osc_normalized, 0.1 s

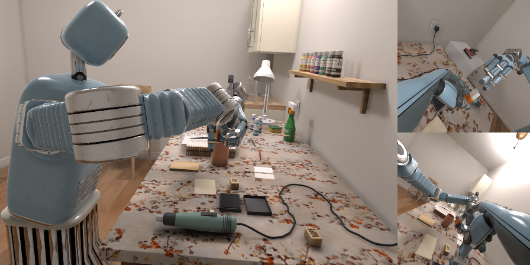R 462 72 248, -2 35 -94, 10 93 35, 108, tips 16 23 126, 25 155 127, 6 195 115, -9 58 62, -16 49 85. L 477 188 223, -82 -49 -30, -57 71 40, 17, tips 16 -73 126, 25 -106 127, 7 -106 128, -11 -99 122, -28 -102 106. Camera 475 -766 460, -7 97 -25, 100 8 4

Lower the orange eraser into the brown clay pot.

[-0.003, 0.023, -0.042, 0.000, 0.000, 0.001, -1.00, 0.000, 0.000, 0.000, 0.000, 0.000, 0.000, 0.000, 0.000, 0.000, 0.000, 0.000, 0.000, 0.000, 0.000, 0.000, -0.001, 0.001, 0.000, -0.010, 0.002, -0.004, 0.96, 0.000, 0.000, 0.000, 0.000, 0.000, 0.000, 0.000, 0.000, 0.000, 0.000, 0.000, 0.000, 0.000, 0.000, 0.000]
